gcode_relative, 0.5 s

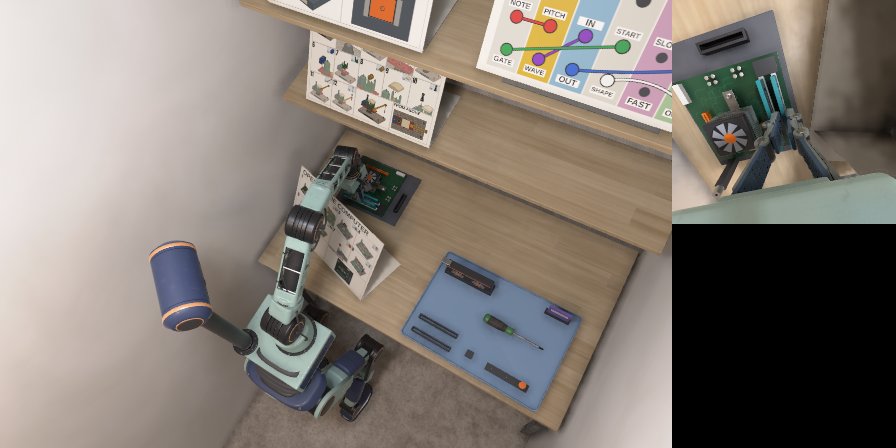R 578 80 70, -1 1 -100, -100 0 1, 11. Base. Camera -65 -619 1800, 26 37 -89, 52 -83 -19

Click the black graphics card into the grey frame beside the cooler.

G91 G1 X-2.2 Y-74.5 Z40.6 A0.3 B-10.5 C-6.8 S11.0
